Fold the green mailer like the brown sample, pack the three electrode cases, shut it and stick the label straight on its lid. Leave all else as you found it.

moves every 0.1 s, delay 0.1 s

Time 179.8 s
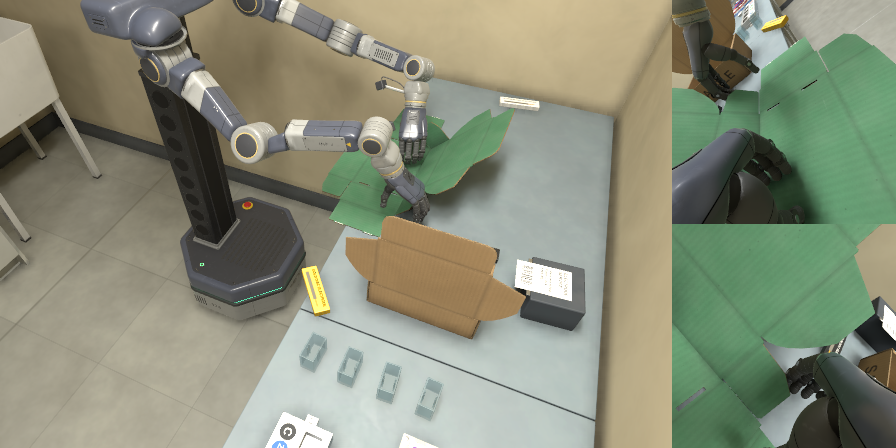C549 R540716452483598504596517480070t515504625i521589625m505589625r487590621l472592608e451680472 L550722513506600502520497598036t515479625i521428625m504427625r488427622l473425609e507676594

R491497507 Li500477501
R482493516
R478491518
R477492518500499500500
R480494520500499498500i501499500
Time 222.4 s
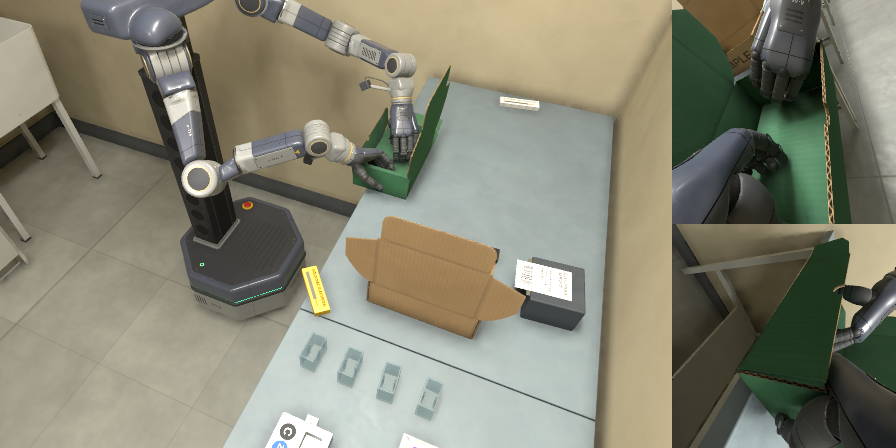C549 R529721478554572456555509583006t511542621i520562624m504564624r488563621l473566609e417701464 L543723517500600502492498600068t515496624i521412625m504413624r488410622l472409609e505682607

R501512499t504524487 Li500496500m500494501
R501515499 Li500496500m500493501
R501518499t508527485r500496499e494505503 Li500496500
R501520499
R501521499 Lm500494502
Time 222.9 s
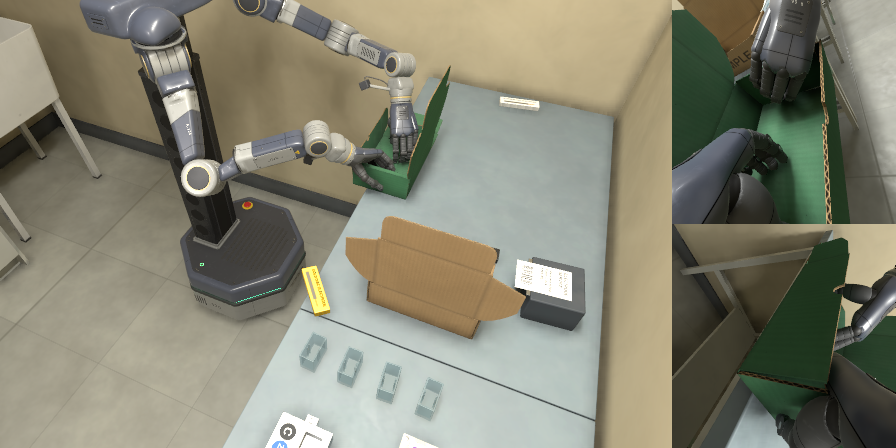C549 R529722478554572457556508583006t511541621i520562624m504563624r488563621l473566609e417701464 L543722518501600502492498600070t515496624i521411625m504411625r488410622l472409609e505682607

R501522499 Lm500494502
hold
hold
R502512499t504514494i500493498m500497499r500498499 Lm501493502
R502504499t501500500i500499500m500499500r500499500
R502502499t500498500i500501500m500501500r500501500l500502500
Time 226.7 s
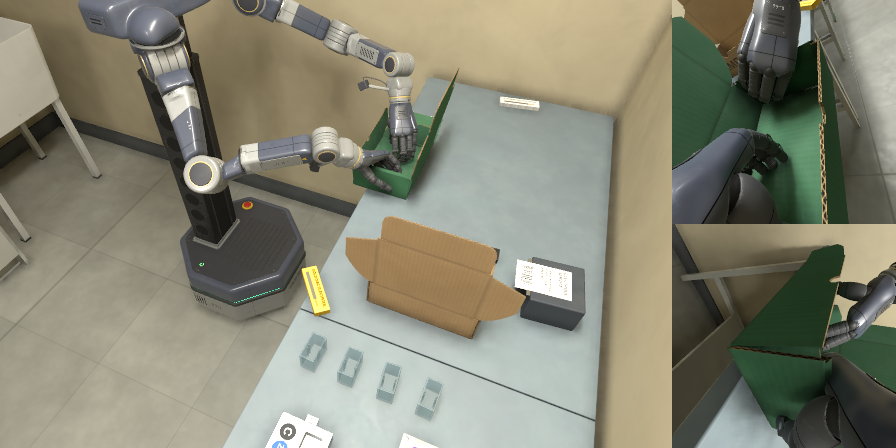C549 R534720476560571464546506589003t510540621i519558623m503558624r487559620l473560609e421697461 L543722518502600502491498600070t515496624i522411626m504410625r488410622l472409609e505682607

R503524498508498494500 Li499503500m502488502
R503523497509497494500
R502523497510497493500l499499500
R502524496510496492500
R502525496508496494500 Lm501489502
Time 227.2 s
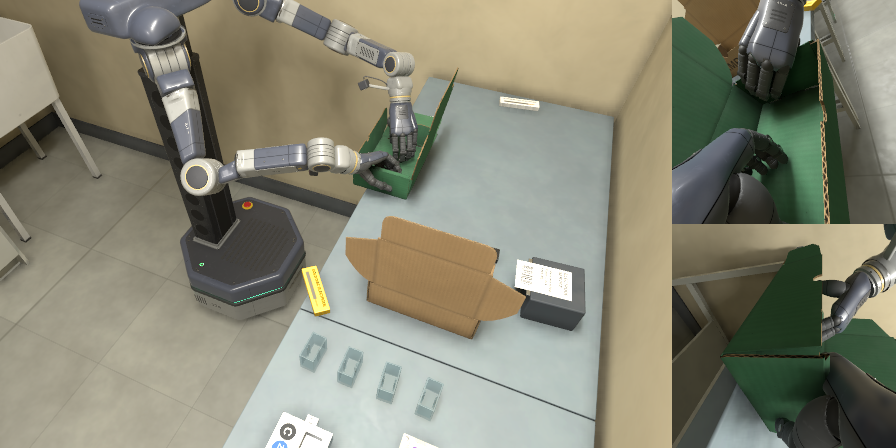C549 R535720476565571473547490588003t509538622i520555622m503557624r487559621l473561609e418701463 L543722518501600502491498600070t515496624i521412626m505410625r488410622l472409609e505682608

R501527496508497496500 Li500501500
Rm501492496 Lm499490502
R500528497 Li499500500m499491502
hold
Lm498492502
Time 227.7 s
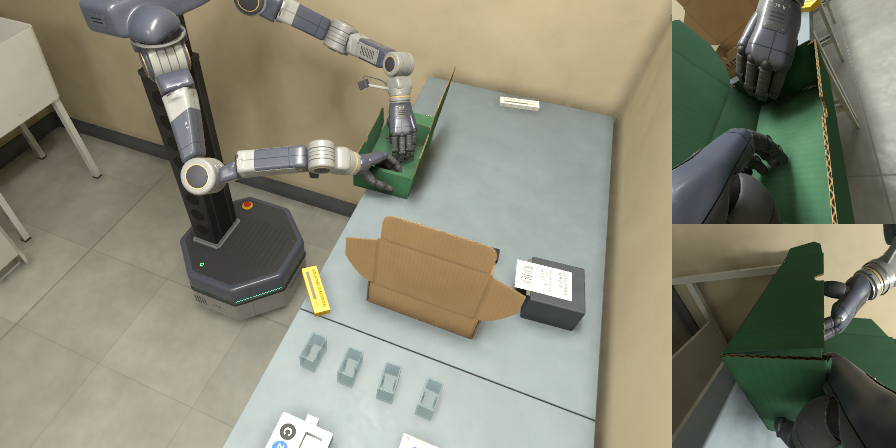C549 R535720476566570473545491589003t511538622i520555622m504557624r487560621l473561610e418701463 L542722518501600502492498600070t515496624i521412626m505409625r488410622l472409609e505682607

R500528497 Li500499499
Lm498492502
Rt509531485i500492497m500493497 L502518498m498493502
Rt508525489i500495498m500495497r501498499 Li501499500
Rt507521492i500498499m500496498
Rt506518494i500499500m501497499r500499500l499499500
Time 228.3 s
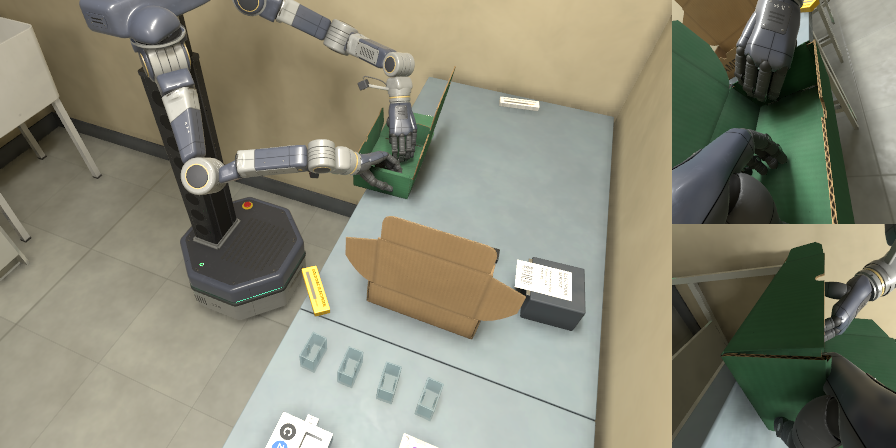C549 R535720476567570473545492589004t511538622i520555623m504558624r488560621l473561610e418700463 L542722518501600502492498600070t515496624i521411625m505410625r488410622l472409609e505682607

Rt506515495i501500500
Rt506514496i501501500m500498499 Li500500501m498492503
Rt505513496
R499528497508499498500t505512496i500501500
R500528497504499499500 Lm498492503
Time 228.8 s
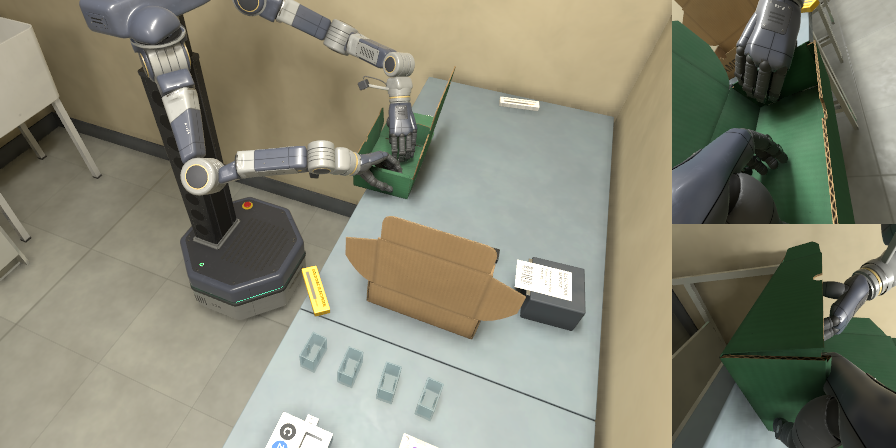C549 R535720476567570474545490588006t511537623i521557623m504558624r487560621l473561610e418701464 L542722518501600502492498600070t515496624i521411626m504410625r488410622l472409609e505682607

R500527497502498499500t506511497i500501500m500498499e493508506
R500527497500497499500 Li500499500
R501526497497497499500 Lm497491502
R501525498495497499500 Li500497499
Rt506510497
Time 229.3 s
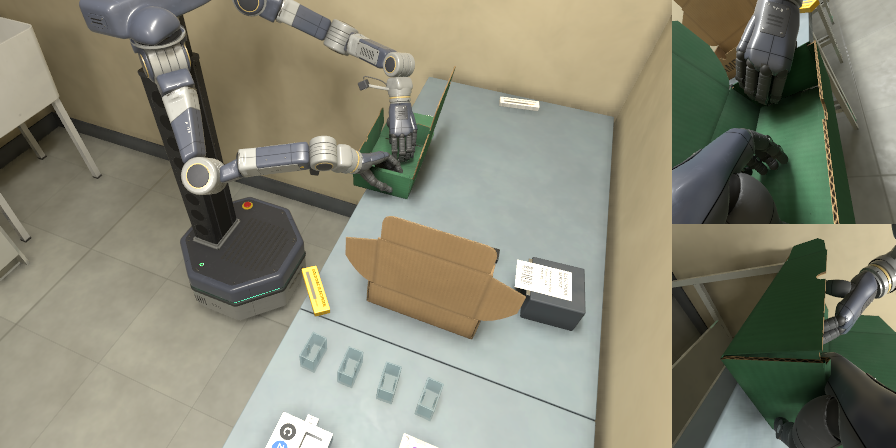C549 R535720476563572471547495588006t510538622i521558623m504559624r487560621l472561610e419699462 L542722518501600502492498600069t515496624i521412626m504412625r488410622l472409609e505682607

R501525498498497497500l501498499
Li500499500
Li500501500m498489502
Rl500499500
hold
Li500501501m498488503
Li500502501
R501524498 L502515501t500503500i500499501m498485502r500496500l500497499
R501519498 L502500501506499502500t500504500i500497500m498483501l500496498
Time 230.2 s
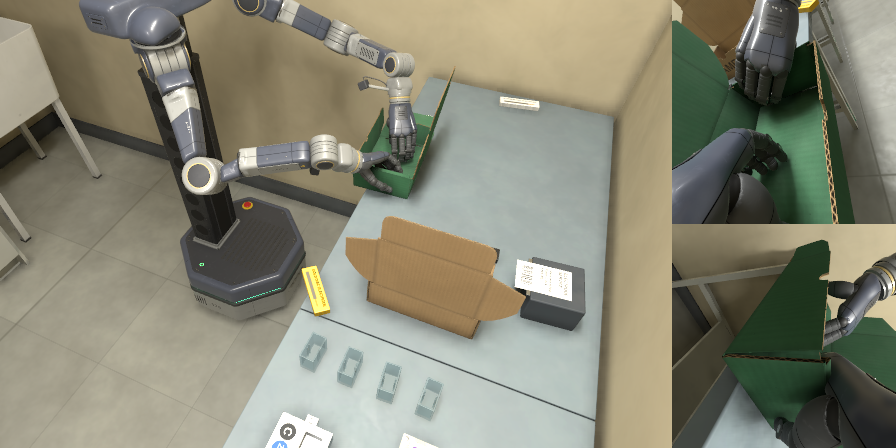C549 R535721476562572471546497589006t510538622i521558623m504559624r487560621l472561609e420698462 L542722518501600502492498600071t515496624i521409625m504411625r488410622l472409609e505682607

R501514498 L501483500507497502500m498482501
R501513498 L498473499511490503500t500510500i500490500m499479498r500490500l500492496e511473492
L492471502515482503500m501497499
Rl500499500 L489475505516479503500m502506500l500493497
L489479506515479504500t501505499i500496499m502506500r500494499l499494497
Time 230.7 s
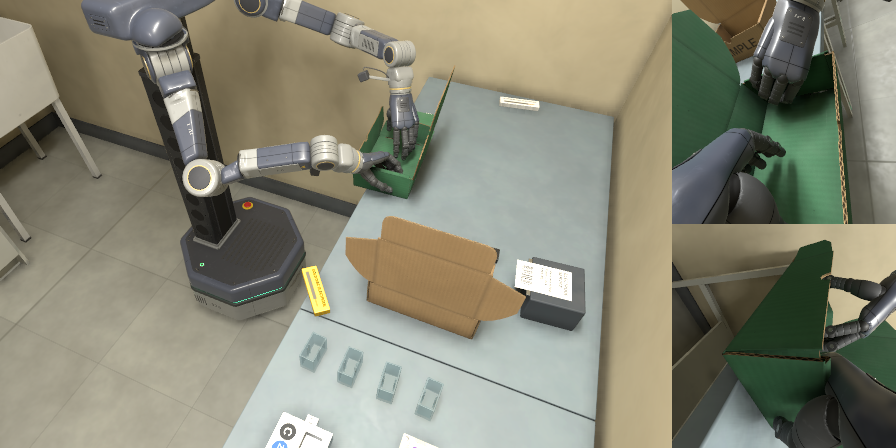C549 R535720476563572471545497589006t511538622i521559623m504559624r487560621l472560609e419698461 L540711519494598520474479594096t515507624i521398626m502390625r487398622l473403606e510670603

L490486505512478505500t501504499i500496499l499493497
L490493503509476505500
L490497501507475506500
L490498500506475506500e500493490
L492499499506475505500
